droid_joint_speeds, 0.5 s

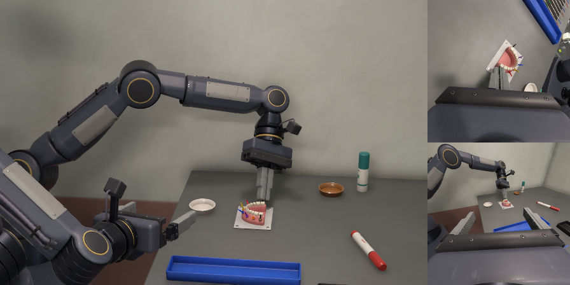R joints 34 -3 -1 124 67 80 47, 374 -209 1006, 49 86 -14, 87 -49 6, 110. L joints -13 55 -28 48 38 92 108, 600 93 885, -17 -60 -78, -87 -28 40, 2. Torso joints 368. Camera 406 -1247 1537, 6 93 -36, 100 -7 -1

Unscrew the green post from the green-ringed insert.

[0.00, 0.00, 0.00, 0.00, 0.00, 0.00, 0.00, 0.00, -0.07, 0.04, -0.21, 0.00, 0.17, 0.06, 1.59, 0.89, 0.000]
